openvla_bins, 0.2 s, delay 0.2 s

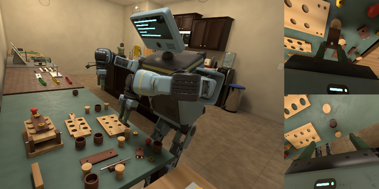R -292 -62 1079, -9 95 31, -44 -32 84, 110. L -103 132 805, -31 94 15, 60 32 -73, 35. Base. Camera 512, 10 -94 -31

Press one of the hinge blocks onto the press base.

125 131 134 129 130 129 255 119 122 132 109 118 154 1 128 128 128
